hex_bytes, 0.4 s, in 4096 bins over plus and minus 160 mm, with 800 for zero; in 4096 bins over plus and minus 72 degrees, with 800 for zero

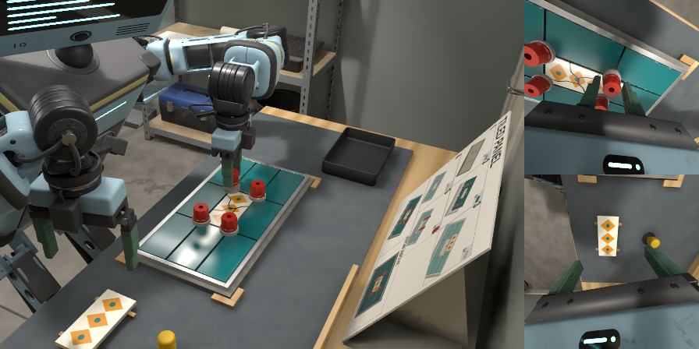R -221 498 533, 1 100 0, 98 -1 -18, 110. L -41 595 888, 0 100 0, 28 0 96, 39. Base. Camera 666, 2 55 83, 100 -4 0

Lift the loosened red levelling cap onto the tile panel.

8008008008008008000008008088068097FEAF5FFF800800800
